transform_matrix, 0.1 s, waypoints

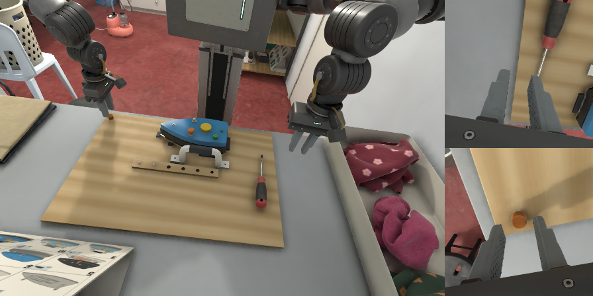R 383 -318 831, 0 0 -100, 99 11 0, 32. L 508 301 964, 0 0 -100, 0 -100 0, 22. Camera 917 126 1367, -66 -3 -75, -17 98 11
right matrix: -0.114 0.994 0.000 0.383 0.994 0.114 0.002 -0.318 0.002 0.000 -1.000 0.831; gripper: 0.032
left matrix: 1.000 -0.002 -0.002 0.508 -0.002 -1.000 -0.004 0.301 -0.002 0.004 -1.000 0.964; gripper: 0.022

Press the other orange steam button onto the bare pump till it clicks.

right matrix: -0.103 0.995 0.001 0.383 0.995 0.102 0.004 -0.318 0.004 0.002 -1.000 0.812
left matrix: 1.000 -0.002 0.000 0.509 -0.002 -1.000 -0.002 0.300 0.000 0.002 -1.000 0.963
